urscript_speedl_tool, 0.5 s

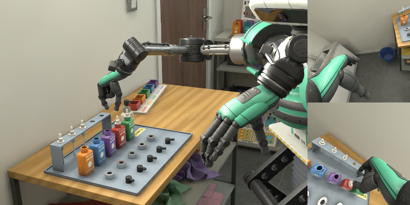R -157 479 1281, 4 100 0, -87 3 49, 13, tips 15 26 124, 15 65 126, 7 44 66, -10 40 58, -22 41 52. L 144 361 697, 0 100 0, 99 0 16, 96, tips 15 12 123, 21 -106 124, 4 -106 125, -13 -107 122, -28 -104 102. Base. Camera 636, -1 34 94, 100 3 0

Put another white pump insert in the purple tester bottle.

speedl(in_tool([0.113, 0.116, -0.015, -0.05, 0.03, -0.17]), a=5) # right
rq_move(212) # right
set_thumb([0.000, 0.000, 0.000]) # right
set_index([0.000, 0.000, 0.000]) # right
set_middle([-0.002, 0.000, 0.011]) # right
set_ring([0.000, 0.000, 0.006]) # right
set_little([0.000, -0.001, 0.006]) # right
speedl(in_tool([0.000, 0.000, 0.000, 0.00, 0.00, 0.00]), a=5) # left
rq_move(0) # left
set_thumb([0.000, 0.000, 0.000]) # left
set_index([0.000, 0.000, 0.000]) # left
set_middle([0.000, 0.000, 0.000]) # left
set_ring([0.000, 0.000, 0.000]) # left
set_little([0.000, 0.000, 0.000]) # left
set_base([0.000, 0.000, 0.000])
